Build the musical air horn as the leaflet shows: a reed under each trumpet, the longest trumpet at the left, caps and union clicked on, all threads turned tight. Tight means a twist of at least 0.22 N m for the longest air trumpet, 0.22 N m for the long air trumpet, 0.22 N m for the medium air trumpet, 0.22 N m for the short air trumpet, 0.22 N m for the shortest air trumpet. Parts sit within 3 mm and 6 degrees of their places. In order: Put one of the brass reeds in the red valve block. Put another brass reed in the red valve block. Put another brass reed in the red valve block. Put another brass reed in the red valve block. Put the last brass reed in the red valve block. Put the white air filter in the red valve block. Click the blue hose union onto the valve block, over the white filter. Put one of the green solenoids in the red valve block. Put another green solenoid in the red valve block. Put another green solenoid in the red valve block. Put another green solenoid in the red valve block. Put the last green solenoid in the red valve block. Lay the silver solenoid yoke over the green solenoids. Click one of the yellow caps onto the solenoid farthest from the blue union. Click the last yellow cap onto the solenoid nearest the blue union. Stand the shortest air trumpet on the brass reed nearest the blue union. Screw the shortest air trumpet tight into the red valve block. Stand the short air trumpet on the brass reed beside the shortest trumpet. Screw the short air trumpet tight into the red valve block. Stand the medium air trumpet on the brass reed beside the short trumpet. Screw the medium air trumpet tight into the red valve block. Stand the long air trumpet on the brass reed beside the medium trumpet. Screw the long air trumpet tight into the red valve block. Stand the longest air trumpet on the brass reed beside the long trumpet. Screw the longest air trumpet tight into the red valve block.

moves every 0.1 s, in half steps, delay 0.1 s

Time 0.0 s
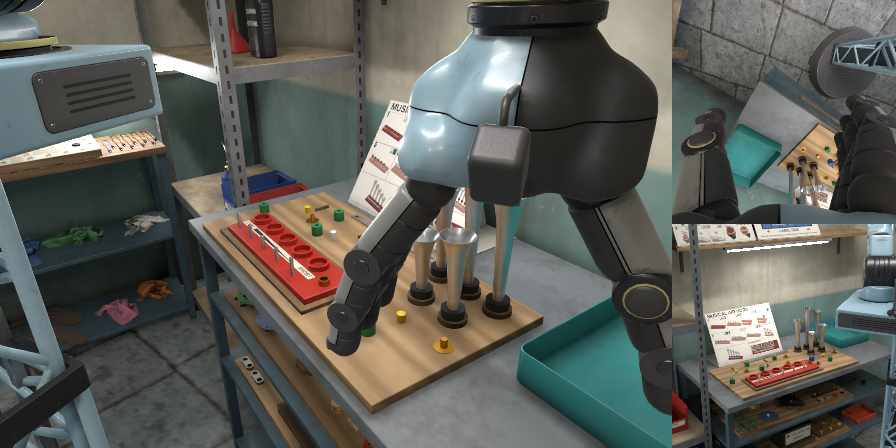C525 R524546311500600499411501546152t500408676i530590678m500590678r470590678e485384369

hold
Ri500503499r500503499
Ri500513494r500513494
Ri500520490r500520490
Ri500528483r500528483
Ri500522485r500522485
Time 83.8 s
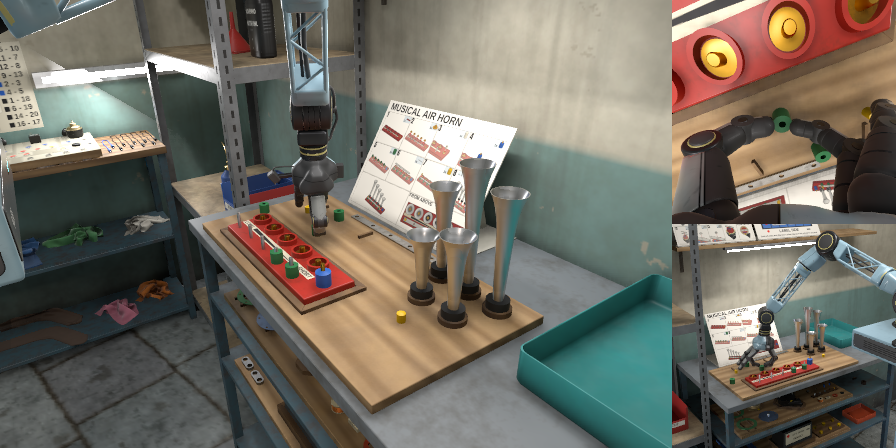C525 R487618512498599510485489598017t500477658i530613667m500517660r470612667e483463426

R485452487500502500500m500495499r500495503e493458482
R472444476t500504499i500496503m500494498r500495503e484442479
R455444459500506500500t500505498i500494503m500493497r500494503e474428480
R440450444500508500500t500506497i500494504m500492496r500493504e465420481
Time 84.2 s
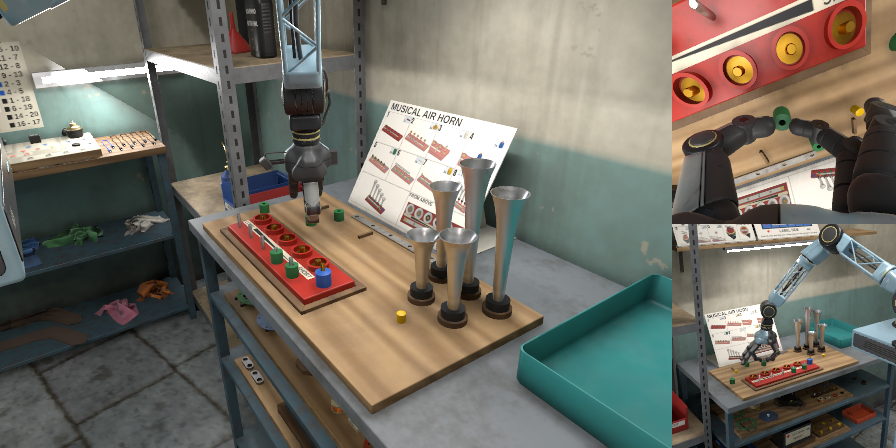C525 R483608508499599511486489598016t500477658i530608669m500517660r470606670e482456423

R431460435498510500500i500495503r500492504e457422487
R427470433498510500500i500494503m500491496r500493504e451428491
R429484435498510500500
R433496439498510502500
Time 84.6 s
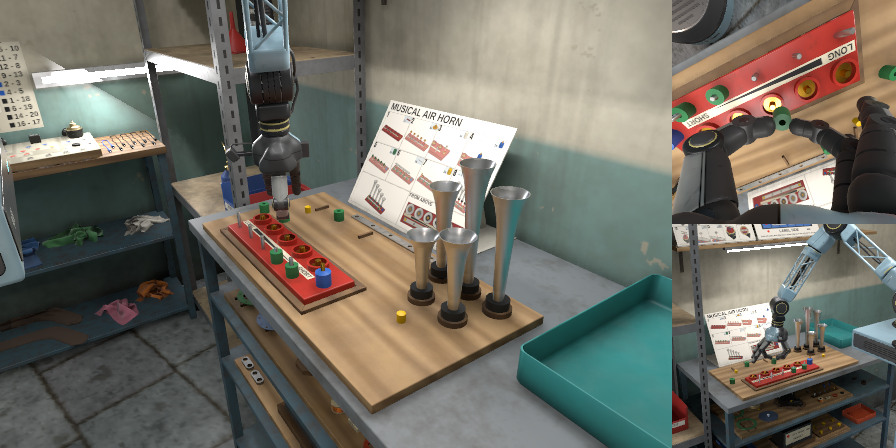C525 R468600495500599511493489599016t500477658i530601674m500517661r470598675e472439421

R451510455498508502500i500496502r500498501
R472520472
R487516487
hold
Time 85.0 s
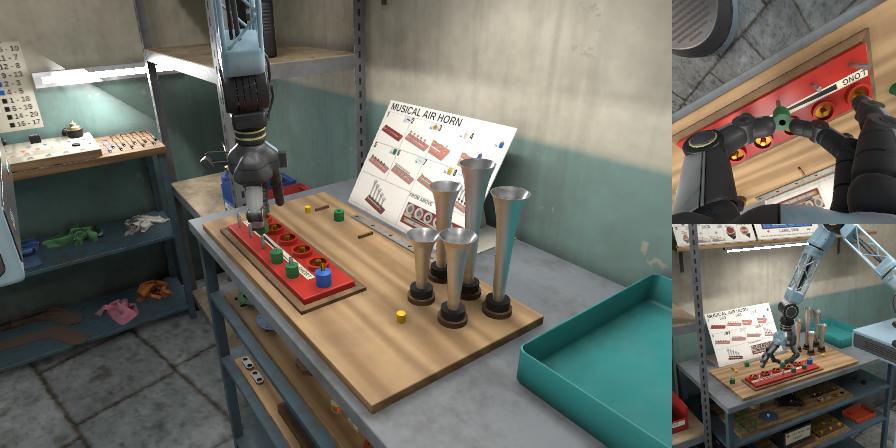C525 R459603486500599511498489599016t500477658i530596676m500517661r470596676e463432424

hold
hold
R502502500498500500500
R502504500496500500500
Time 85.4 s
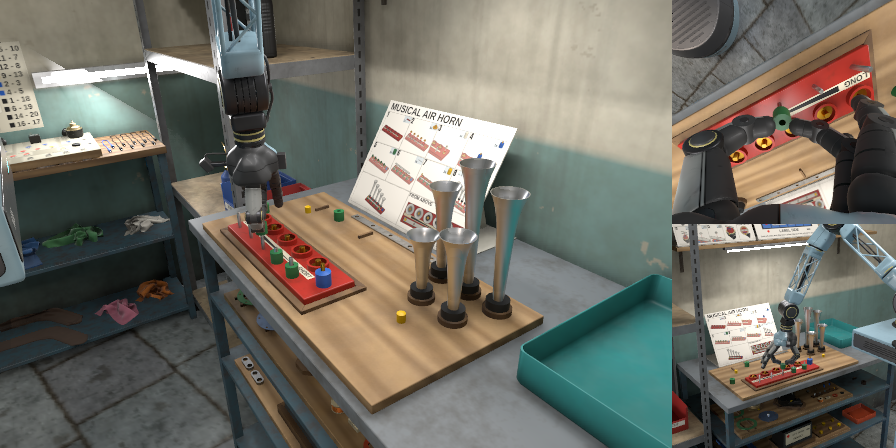C525 R459603486500600510498490599016t500477658i530596676m500517661r470596676e464433424

R500506500
R500510502498500502500
R500516502
R502524500
